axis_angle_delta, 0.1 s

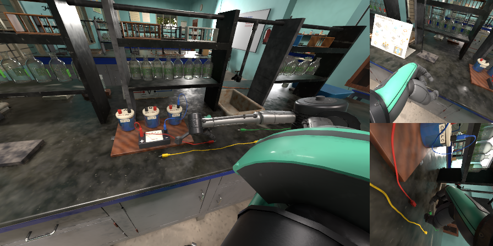R 352 -477 79, -35 -61 -71, 86 -51 0, 15, tips 16 25 124, 15 68 126, 6 43 74, -10 40 66, -22 39 60. L 432 297 222, 17 -69 -70, -97 -25 0, 16, tips 15 -25 124, 15 -69 126, 6 -44 74, -10 -40 66, -22 -39 60. Base. Head -41 33. Camera 103 -58 479, 59 -55 -59, -65 -76 5

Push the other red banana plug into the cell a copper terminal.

right position: -0.3 0.8 -0.8; gripper: 1.6; thumb: 0.0 0.0 0.0; index: 0.0 0.0 0.0; middle: 0.0 0.0 0.0; ring: 0.0 0.0 0.0; little: 0.1 0.0 -0.1
left position: 0.0 0.0 0.0; thumb: 0.0 0.1 0.0; index: 0.1 0.1 0.0; middle: 0.0 0.0 0.0; ring: 0.0 0.0 0.0; little: 0.0 0.0 -0.1
base: 0.0 0.0 0.0
head: 0.1 0.0
